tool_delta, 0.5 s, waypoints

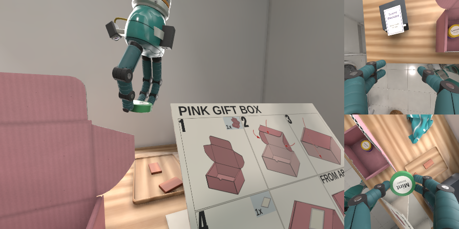R -67 -4 237, -21 97 15, 24 -10 97, 47, tips 0 -32 145, 12 32 146, -12 33 146. L -442 46 -74, -23 96 16, 96 20 22, 68, tips 0 43 145, 12 -42 147, -12 -43 147. Base. Head -43 5. Camera 266, 0 10 100, 100 0 0

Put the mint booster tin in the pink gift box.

R527384541510501519485t500509498i500492499m500493499 L500501500500500500501t500500500i500500500m500499500 B500500500
